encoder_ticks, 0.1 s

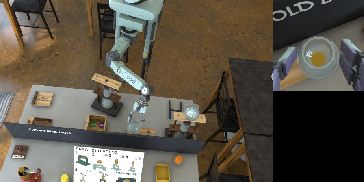R joints 6 105 -92 71 -110 83 74, 900 288 179, 58 -8 -81, -14 -99 0, 70. Torso joints 618. Base. Camera 1743 442 1730, -57 -12 -81, -32 95 8
2120,3243,1003,2859,800,2990,2894,70,618,0,0,2048

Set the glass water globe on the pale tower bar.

2119,3243,1003,2859,800,2990,2894,38,618,0,0,2048
